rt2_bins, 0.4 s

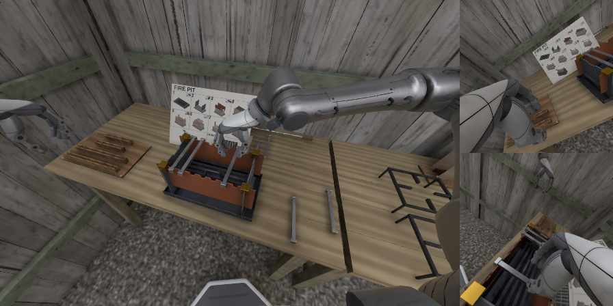R 491 -34 227, -9 3 -100, 34 94 0, 32, tips 15 27 134, 25 75 136, 6 75 135, -11 75 131. L 497 453 299, 0 0 -100, -97 26 0, 40, tips 14 -23 134, 25 -78 135, 7 -79 136, -11 -79 131. Base. Camera 135 -4 599, 69 -5 -72, -7 -100 0

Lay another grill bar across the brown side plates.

0 166 96 149 128 127 127 177 128 128 128 128 128 128 128 128 128 128 128 128 128 128 128 128 128 128 158 128 128 128 128 128 128 128 128 128 128 128 128 128 128 128
